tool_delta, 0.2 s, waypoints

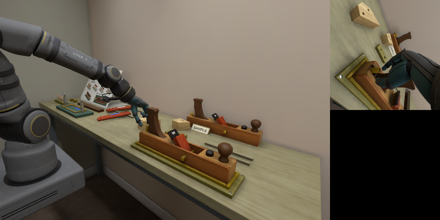R -75 232 640, 28 93 -23, 65 -1 76, 13, tips 12 21 104, 13 58 105, 5 36 62. Base. Camera 335, 1 27 96, 100 -3 0

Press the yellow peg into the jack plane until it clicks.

R501494502500501500501t500500500i500500500m500500500 B500500500
